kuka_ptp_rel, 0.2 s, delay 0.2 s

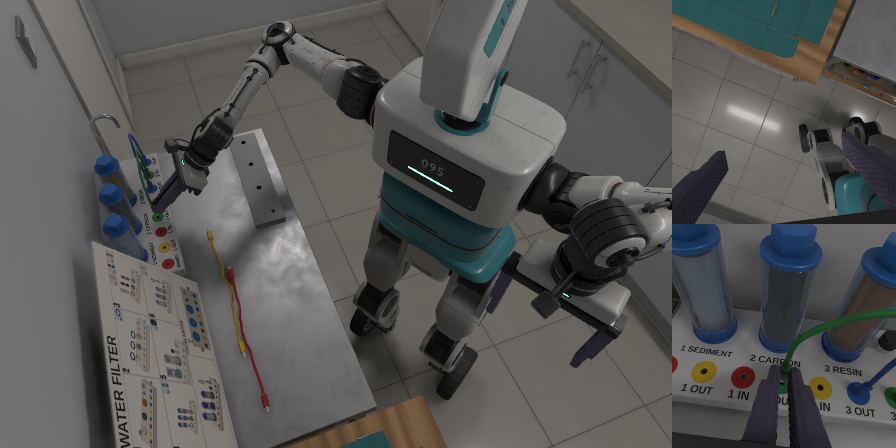R joints 115 109 -130 119 35 -51 62, 423 -579 928, 61 -36 -71, -51 -86 0, 10. L joints -7 130 39 109 137 -100 39, 325 297 1229, 0 0 -100, 0 -100 0, 128. Torso joints 395. Base. Camera 770 267 1962, -46 -36 -81, -63 78 0

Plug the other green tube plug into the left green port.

R: PTP_REL {A1 0.02, A2 -0.38, A3 -1.01, A4 -0.28, A5 -1.46, A6 0.43, A7 1.08}
R: GRIP(0.3)
L: PTP_REL {A1 -0.08, A2 0.06, A3 0.01, A4 -0.06, A5 0.00, A6 0.03, A7 -0.03}
